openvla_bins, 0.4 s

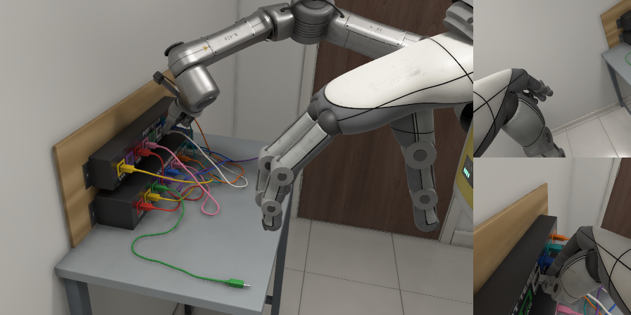R -181 -77 1092, -56 64 52, 27 -45 85, 0, tips 17 39 133, 17 61 135, 7 49 68, -11 47 60. L 92 39 342, -3 89 46, 100 7 -6, 104, tips 9 10 133, 25 -112 135, 6 -113 135, -11 -113 131. Base. Camera 585, 4 -89 -46

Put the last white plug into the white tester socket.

126 129 128 126 127 129 0 128 128 128 128 128 128 128 128 128 128 128 128 128 128 128 128 128 128 255 128 128 128 128 128 128 128 128 128 128 128 128 128 128 128
